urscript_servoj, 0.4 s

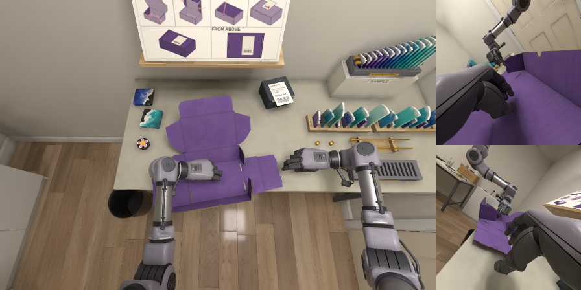R joints 7 32 81 99 -91 -90, 413 -280 912, 4 50 -87, 6 86 50, 49, tips 16 5 125, 23 78 125, 5 61 125, -11 40 66, -27 37 59. L joints 0 -10 96 52 -91 -84, 382 16 871, 3 -42 -91, -5 91 -42, 11, tips 15 -35 123, 22 -61 125, 5 -61 125, -11 -40 66, -27 -38 60. Torso joints 574. Base. Head 0 69. Camera 217 0 1662, 36 0 -93, 0 -100 0
servoj([0.1299, 0.5561, 1.4223, 1.7199, -1.5835, -1.5737]) # right
rq_move(125) # right
set_thumb([0.016, 0.005, 0.125]) # right
set_index([0.023, 0.078, 0.125]) # right
set_middle([0.005, 0.061, 0.125]) # right
set_ring([-0.011, 0.040, 0.066]) # right
set_little([-0.027, 0.037, 0.059]) # right
servoj([-0.0053, -0.1772, 1.6768, 0.9017, -1.5799, -1.4698]) # left
rq_move(227) # left
set_thumb([0.015, -0.035, 0.123]) # left
set_index([0.022, -0.061, 0.125]) # left
set_middle([0.005, -0.061, 0.125]) # left
set_ring([-0.011, -0.040, 0.066]) # left
set_little([-0.027, -0.038, 0.060]) # left
set_torso([0.574])
set_base([0.000, 0.000, 0.0000])
set_head([-0.0006, 1.2007])

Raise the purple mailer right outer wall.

servoj([0.2025, 0.4750, 1.4040, 1.6352, -1.5745, -1.5103]) # right
rq_move(138) # right
set_thumb([0.015, 0.005, 0.124]) # right
set_index([0.022, 0.065, 0.125]) # right
set_middle([0.005, 0.060, 0.125]) # right
servoj([-0.0180, -0.1738, 1.6475, 0.9068, -1.5603, -1.4939]) # left
rq_move(142) # left
set_thumb([0.016, -0.004, 0.126]) # left
set_little([-0.027, -0.038, 0.059]) # left
set_torso([0.573])
set_base([0.000, 0.000, 0.0001])
